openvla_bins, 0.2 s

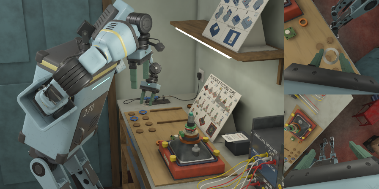R -7 -52 1312, 2 94 34, -34 33 -88, 110. L 22 49 2105, -25 96 -8, -84 -18 51, 51. Base. Camera 926, -2 -94 -34

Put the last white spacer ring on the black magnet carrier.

128 128 128 128 128 128 255 144 124 92 128 129 128 95 128 128 128
